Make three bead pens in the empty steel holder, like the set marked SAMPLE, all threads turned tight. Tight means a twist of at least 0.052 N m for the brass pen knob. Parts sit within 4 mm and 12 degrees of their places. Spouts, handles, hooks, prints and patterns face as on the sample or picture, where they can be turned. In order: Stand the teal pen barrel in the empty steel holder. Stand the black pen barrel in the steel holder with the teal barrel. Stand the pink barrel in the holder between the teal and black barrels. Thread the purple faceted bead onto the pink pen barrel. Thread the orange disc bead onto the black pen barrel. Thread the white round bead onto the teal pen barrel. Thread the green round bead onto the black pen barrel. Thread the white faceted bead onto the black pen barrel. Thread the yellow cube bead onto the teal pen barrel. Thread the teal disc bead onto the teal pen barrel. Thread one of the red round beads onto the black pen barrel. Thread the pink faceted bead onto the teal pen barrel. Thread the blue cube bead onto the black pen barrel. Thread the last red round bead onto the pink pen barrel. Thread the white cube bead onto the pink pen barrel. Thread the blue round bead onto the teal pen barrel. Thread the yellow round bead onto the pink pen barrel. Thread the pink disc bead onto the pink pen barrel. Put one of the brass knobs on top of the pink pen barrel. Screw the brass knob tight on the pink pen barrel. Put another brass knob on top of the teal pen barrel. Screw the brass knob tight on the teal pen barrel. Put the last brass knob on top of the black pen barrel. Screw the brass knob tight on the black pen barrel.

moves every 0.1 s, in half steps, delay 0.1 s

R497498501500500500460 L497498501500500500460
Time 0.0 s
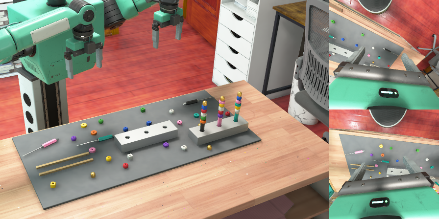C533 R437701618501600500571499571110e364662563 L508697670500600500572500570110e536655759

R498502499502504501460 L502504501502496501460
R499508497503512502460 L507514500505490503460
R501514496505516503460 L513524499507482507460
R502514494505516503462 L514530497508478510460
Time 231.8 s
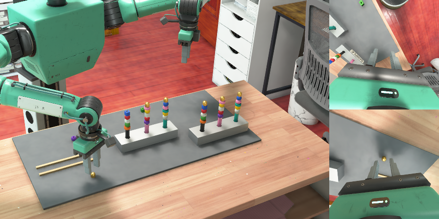C533 R451748545502600500447501415032e359678558 L526711663499600499526501597036e543672755

hold
R499510502500500500497
R499520502e510504500
R496526502500500500497
R498524503
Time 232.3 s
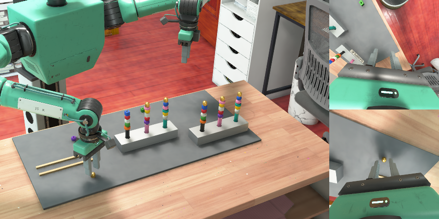C533 R451750545502600500447501415029e359679558 L526711663499600499526501597036e543672755

R499518502
R499512502
hold
R499500502
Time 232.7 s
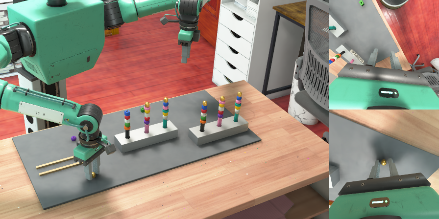C533 R451755545502600500447501415026e360680557 L526711663499600499526501597036e543672755

R499498502500500500497
hold
R499498502500500500497
hold
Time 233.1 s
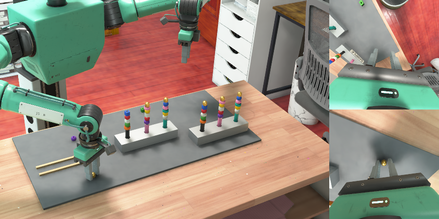C533 R451755545502600500447501415023e360681557 L526711663499600499526501597036e543672755

R499498502500500500497
hold
R497498501498500499497
hold
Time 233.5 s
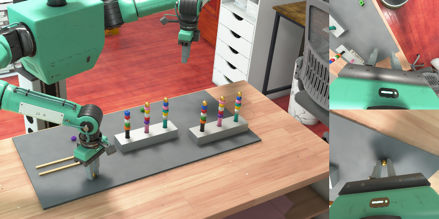C533 R451755545502600500447501415017e360681557 L526711663499600499526501597036e543672755

R498498503500500500497
hold
R499496502500500500497
R499484502500500500497
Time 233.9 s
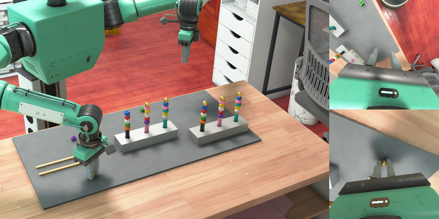C533 R451755545502600499447500415015e360681557 L526711663499600499526501597036e543672755

R499468504500500500497
R507448517500494500497
R516432533500486500497e517468507
R528426551500478500497
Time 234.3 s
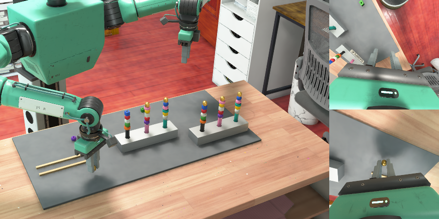C533 R453747547502600500450501413015e360679558 L526711663499600499526501597036e543672755

R534428563500474500500
R536432567500472500500
R537432569500470500500e541464514
R536432567500470500500
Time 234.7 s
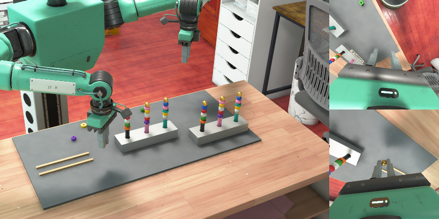C533 R460732560502600500468500405015e365671560 L526711663499600499526501597036e543672755

R535432568500472500500
R537434569500472500500
R537438569500472500500e550470520
R534448563500474500500e547472520
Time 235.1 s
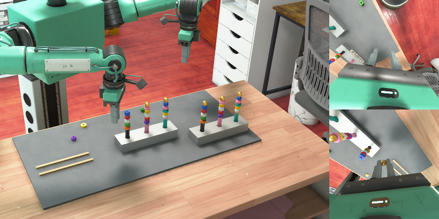C533 R468718575502600499489500401015e373664563 L526711664499600499526501597036e543672755

R531460558500478500500e543480518
R522476545500484500500e537492513
R516486530501488498500e526498508
R507494517e518500505
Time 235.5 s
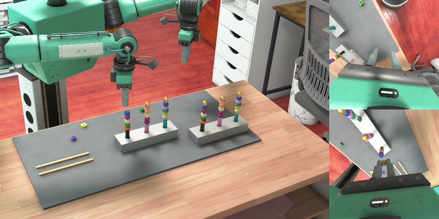C533 R475711586502600499504499400015e382659567 L526711664499600499526501597036e543672755

R502496508500496500500e510500502
R498498503500498500500e506500502
hold
hold
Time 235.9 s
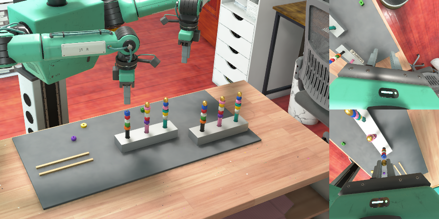C533 R476710588502600500507500400015e384658568 L526711664499600499526501597036e543672755

hold
R497512501 L489502495502498504497
R498522503 L478506490503494509500
R499528502 L463514484505490518497
R497526501 L450518477505486525497
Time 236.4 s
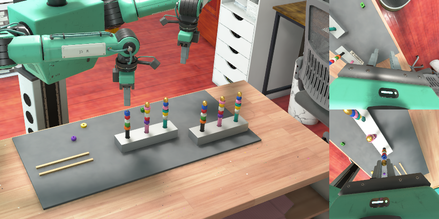C533 R476713588502600500507500400015e384660567 L524712663496600500524501597033e543673754

R497524501 L440522471504484529497
R497518501 L437522468503482531497e505514465
R497512501 L437522468503482531500e504516469
R497506501500504500500 L437520468503482531500e505520472
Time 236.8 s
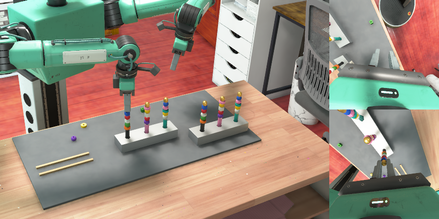C533 R476718588502600500507500400015e384662566 L513716657475597502512501599027e544675747

R497504501500528500500e505496503 L437522468502482533500
R499504502500558500500 L438522467499482533500
R499504502500584500500e504484508 L438522467497482532500
R497504501500602500500 L438520467497482532500
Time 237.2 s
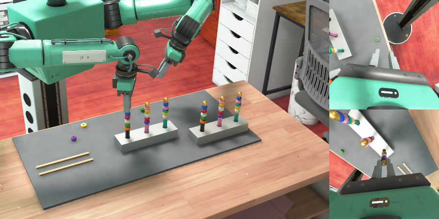C533 R476719588502600500486500401015e384661567 L499721649453588498499501600027e545680742

R496504502500610500500e504476512 L439518465497482532500
R496504502501612498500 L439518465496482531500
R497504501503612499497e505476513 L439518465493482531500
R497504501502610501500 L440518463493482531500
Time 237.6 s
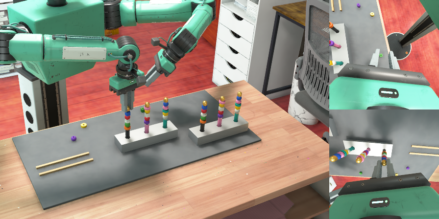C533 R476719588502600499420501440015e384656569 L486726642434574489485501599027e546689739

R498504503502610501500e509474516 L442518465493482531500
R498504503500612500500 L443518463491482530500
R497504501500614500500e511474520 L445518464489482529500
R497504501502612501500e511472522 L447516464489480529500e497552491
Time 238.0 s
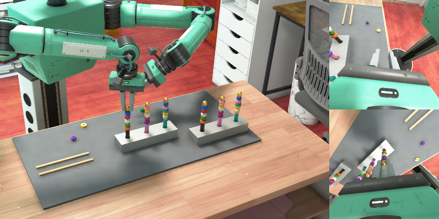C533 R476719588502600499401502517015e384650572 L474730634421556476472501596027e546699737

R497504501502612501500 L454514461489476526500e496550492
R497504501502612501500 L461514461488474524500e497544498
R496504502500612500500e511488512 L472512463489470519500e496536499
R498504503500612500500 L482508466491468513500
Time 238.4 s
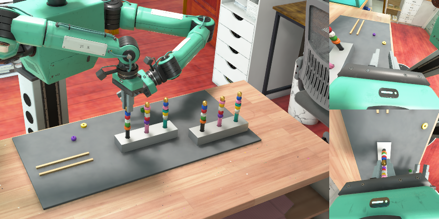C533 R476719588501600500445501584015e385642577 L464734626417538459456501590027e546709735

R499504502502610501500e509502501 L494504467493466510500
R497504501502612501500e508506498 L503504468495464507500
R497504501503614499500e505512493 L511502471498462503500
R497504501501612498500e505508496 L514498473499464502500
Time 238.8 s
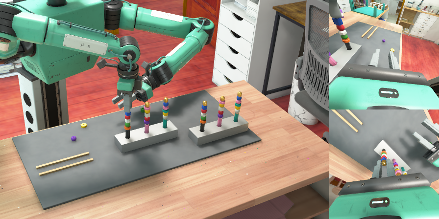C533 R477719588501600500523500597015e386641579 L463736618427529437435501576027e546710735

R497504501500612500500e505508496 L515496474500464500500
R497504501502612501500 L519498476500464500500
R497506501503612499500e506504499 L522498476500462500500
R497506501501612498500e503512492 L524498475501462498500
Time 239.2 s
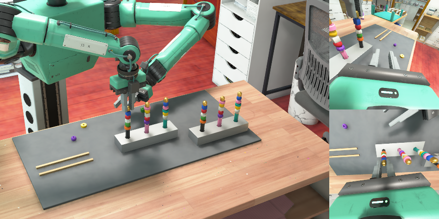C533 R477719588501600500587499549015e386641579 L466736613446528420417501556027e545688729

R497506501500612500500e503508495 L524498475501462498500
R498506499500612500500e503510495 L524502475501462498500
R497506501500612500500 L523508470501462498500
R497506501502608501500 L519512462503464499500e467478431
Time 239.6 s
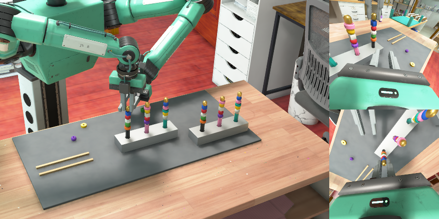C533 R477719588502600500595498469015e386642578 L472736608470528409405501531027e538667717

R497504501503594499500 L511518456503470499500e475508431
R497504501500574500500 L506522456501476498500e480518437
R497504501500544500500 L502518465500482500500
L500510476500488500500
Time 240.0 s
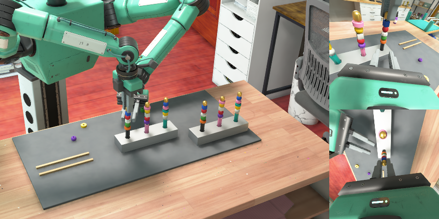C533 R477719588502600500555499416015e386637582 L475740598492530405400501509027e532666703

R496504502500504500497 L499504487
L499500494500498500500
R499504502500500500497
hold
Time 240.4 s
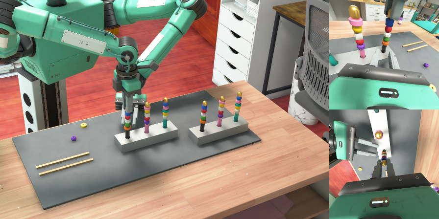C533 R476719588502600500548499412015e386636582 L475742595497530405400501503027e530667698

hold
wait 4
L500500500
hold
hold
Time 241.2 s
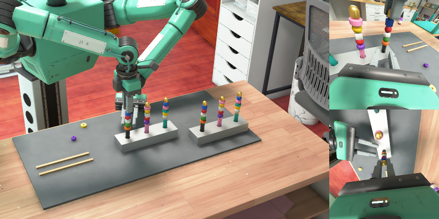C533 R477719588502600500548499412015e386637582 L475742595497530405400501503027e530667698

hold
R498504503499472502508 L500502490
R498504503499440502500 L500506478
R497504501500414500500e501534474 L500510466
R498498499500398500500 L499512463
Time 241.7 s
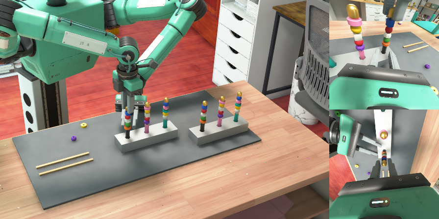C533 R477720588502600500565499424023e386639580 L475742592497530405400501503027e529668696

R498496503500392500500e500536476 L497510469
R498496503500390500500 L499504480
R499496504500390500500e503534478 L498502492
R498498503500392500500 L499500497500500500473
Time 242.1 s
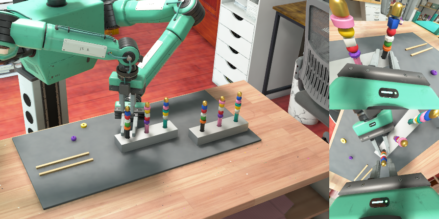C533 R476719588501600501600499493023e385646575 L475745585497530405400501503027e527670692

R498498503500390500500e503532482
R498498503500388500500
R499496502498390499500e505530486 L501500503
R499498502498390499500
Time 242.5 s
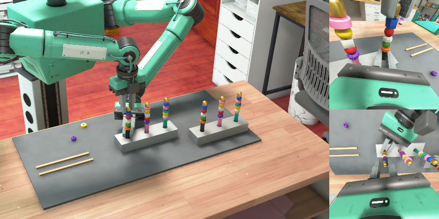C533 R476719588501600501573499568023e385653571 L475745584497530405400501504013e527670691

R499498504499390502500e505526489
R498498503499390502500
R499496502500390500500e504524491
R499498502500390500500
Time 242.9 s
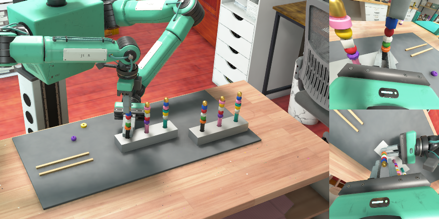C533 R476719588501600500500500600023e385658568 L475745584497530405400501503013e527671691

R499498502498390499500e504524491
R499498502500390500500
R499496502500390500500e505522493
R499498502500390500500
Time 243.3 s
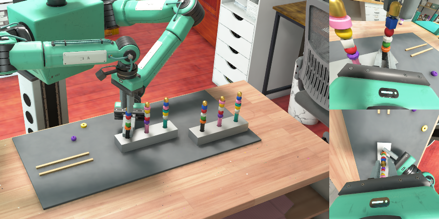C533 R476718588501600500427501568023e385663566 L475745584497530405400500503013e527671691

R501498503498390499500e505520493
R501498503498390499500
R499498502498390499500e506520495
R499498502500390500500
